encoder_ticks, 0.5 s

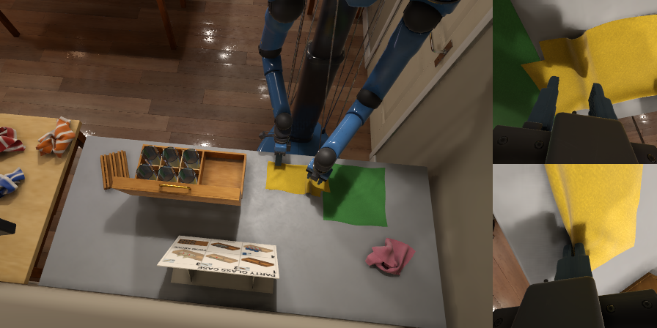R joints -16 -27 102 -11 -48 -68, 349 -169 840, 49 0 -87, 87 0 49, 2. L joints -32 10 83 0 -93 5, 434 -7 896, 0 0 -100, -46 -89 0, 41. Torso joints 825. Base. Camera 965 -260 2255, -39 -4 -92, -9 100 0
1861,1741,3214,1923,1507,1276,2,1681,2162,2994,2046,989,2101,41,825,0,0,2048

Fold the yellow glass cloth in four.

1860,1740,3214,1923,1508,1276,1,1692,2203,2928,2048,1017,2294,46,825,0,0,2048
